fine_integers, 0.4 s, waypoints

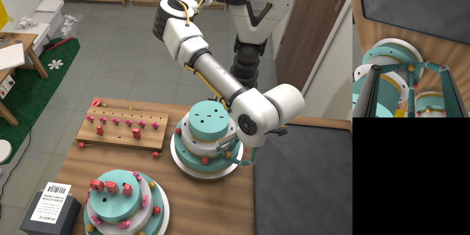R 614 -9 918, -7 -27 -96, 98 -17 -2, 27, tips 0 -20 199, 17 10 199, -17 10 199. Base. Camera 1039 -29 1638, -58 -20 -79, -27 96 -4
61391,-877,91760,22642,19043,-3462,2700,0,-1992,19879,1732,1020,19894,-1688,1013,19874,0,0,0

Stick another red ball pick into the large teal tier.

61542,-629,92359,22640,19045,-3461,2977,0,-2125,19978,1869,1045,19994,-1826,1075,19975,-4,-10,0
